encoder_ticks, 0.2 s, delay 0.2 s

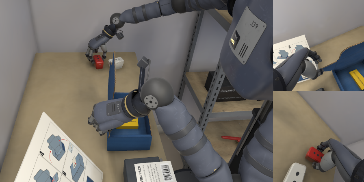R joints 32 60 -49 62 96 -35 -40, 552 -502 33, 0 -2 -100, 94 33 0, 36, tips 15 18 125, 24 70 126, 6 70 126, -10 40 66, -21 39 59. L joints 13 14 -19 127 18 -91 41, 475 94 205, 2 -38 -92, -100 -6 0, 22, tips 15 -28 124, 24 -65 125, 6 -66 126, -10 -40 66, -21 -39 60. Torso joints 793. Base. Camera 457 594 723, -9 -78 -63, -100 4 8
2414,2734,1491,2754,3144,1645,1597,36,15,18,125,24,70,126,6,70,126,-10,40,66,-21,39,59,2193,2211,1832,3497,2250,1017,2518,22,15,-28,124,24,-65,125,6,-66,126,-10,-40,66,-21,-39,60,793,0,0,2048

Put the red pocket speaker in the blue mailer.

2414,2735,1491,2754,3144,1645,1597,19,17,43,118,23,60,123,5,60,122,-10,40,62,-20,39,56,2193,2211,1832,3497,2250,1017,2518,22,15,-28,124,24,-65,125,6,-66,126,-11,-40,66,-21,-39,60,792,0,0,2048
